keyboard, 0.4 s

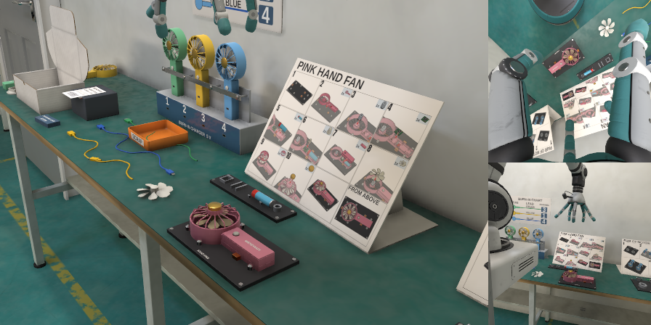R -66 142 892, 0 100 -1, 79 0 61, 136, tips 0 -76 147, 108 -35 133, 44 61 147, -44 61 147, -109 -35 133. Base. Camera 545, 0 40 92, 100 0 0

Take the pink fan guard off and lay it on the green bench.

> f22 x26 thumb 0 8 0 middle -6 -8 0 ring 6 -8 0
